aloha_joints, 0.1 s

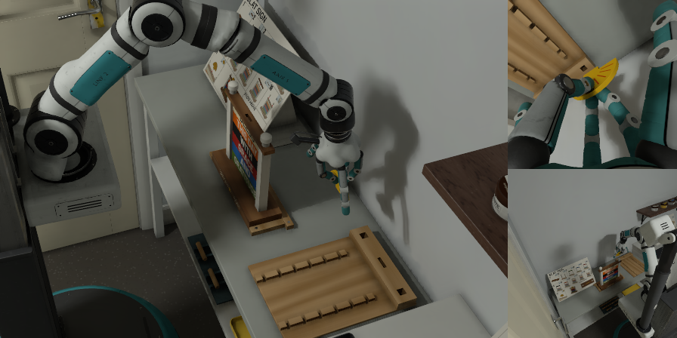R joints 17 34 91 9 46 -25, 667 -156 211, 19 5 -98, 98 4 19, 4, tips 0 -10 146, 97 -32 142, 6 7 147, -7 8 146, -94 -31 143. Torso joints 667. Base. Camera 55 -1212 1360, 26 68 -69, 95 -32 4
[0.296, 0.589, 1.584, 0.148, 0.808, -0.439, 0.02, 0.000, -0.010, 0.146, 0.097, -0.032, 0.142, 0.006, 0.007, 0.147, -0.007, 0.008, 0.146, -0.094, -0.031, 0.143, 0.667, 0.000, 0.000, 0.000]

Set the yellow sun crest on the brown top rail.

[0.256, 0.449, 1.731, 0.200, 0.765, -0.435, 0.00, 0.000, 0.006, 0.136, 0.094, -0.031, 0.144, -0.004, -0.006, 0.136, 0.002, -0.004, 0.137, -0.090, -0.029, 0.144, 0.667, 0.000, 0.000, 0.000]
